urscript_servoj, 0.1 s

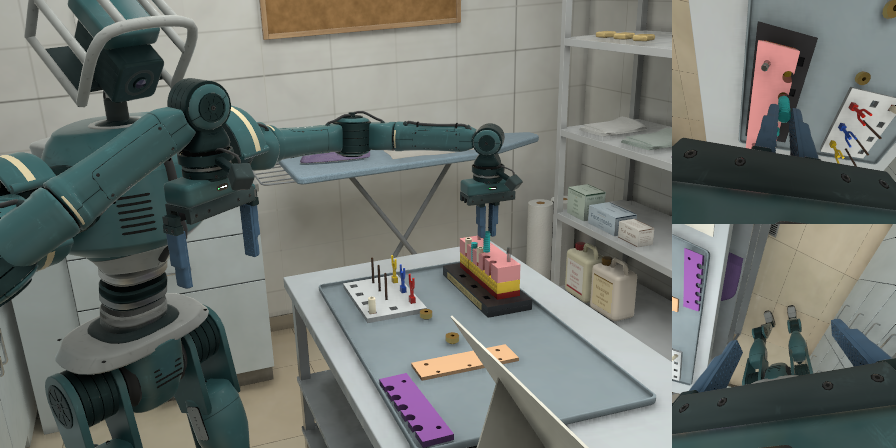R joints 96 34 -65 106 -76 115 -103, 397 -128 1229, 0 0 -100, 0 -100 0, 110. L joints 59 79 -58 61 85 -89 -57, 395 648 1019, -1 0 -100, -61 -80 1, 15. Torso joints 492. Base. Camera 1064 -689 1573, -60 73 -33, 78 62 -6
servoj([1.6816, 0.5878, -1.1397, 1.8512, -1.3266, 2.0119, -1.8028]) # right
rq_move(0) # right
servoj([1.0357, 1.3800, -1.0201, 1.0677, 1.4752, -1.5551, -0.9894]) # left
rq_move(221) # left
set_torso([0.492])
set_base([0.000, 0.000, 0.0000])

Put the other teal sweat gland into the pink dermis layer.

servoj([1.0351, 1.3771, -1.0212, 1.0650, 1.4718, -1.5511, -0.9943]) # left
rq_move(235) # left
set_base([0.000, 0.000, -0.0001])
